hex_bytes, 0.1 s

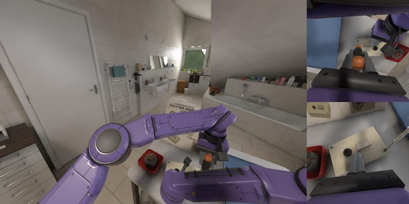R 139 535 327, 35 73 58, 85 1 -53, 0. L 218 385 296, 0 100 0, -90 0 43, 29. Base. Camera 591, 0 38 93, 100 0 0

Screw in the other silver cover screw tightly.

800800800800800800FFF7FD7FB7E680380164CFFF800800800
